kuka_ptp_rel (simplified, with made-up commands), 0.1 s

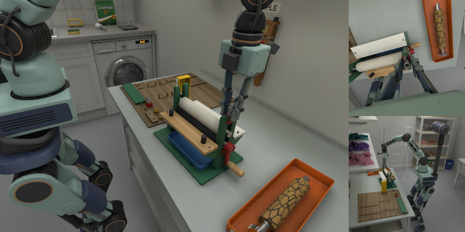R joints 27 38 -12 86 9 57 -48, 479 -322 234, -1 0 -100, 10 -99 0, 24. Torso joints 397. Base. Camera 121 -639 519, 41 72 -56, 88 -48 1

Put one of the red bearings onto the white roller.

PTP_REL {A1 0.07, A2 0.71, A3 0.15, A4 0.24, A5 0.13, A6 -0.93, A7 -0.05}
GRIP(14.4)
